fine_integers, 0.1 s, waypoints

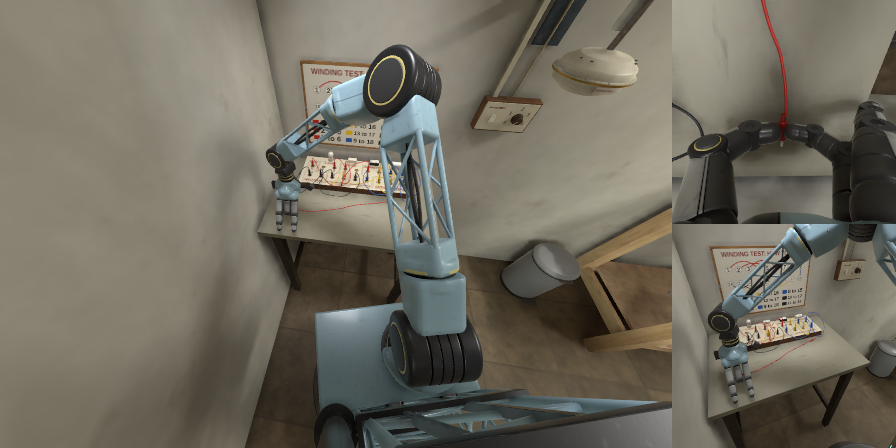R 662 310 24, -6 2 -100, -97 24 6, 2, tips 0 -15 156, 30 105 172, 0 10 159, -30 106 171. Base. Camera 13 195 786, 58 -7 -81, -12 -99 0
66154,30994,2431,19077,-24456,-797,201,0,-1525,15634,3034,10456,17242,0,1006,15923,-3035,10573,17112,0,0,0

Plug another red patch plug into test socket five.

57288,35271,3269,19063,-24417,-852,0,0,-334,14956,3034,10941,16875,0,-1010,14584,-3034,10065,17456,10,0,-3
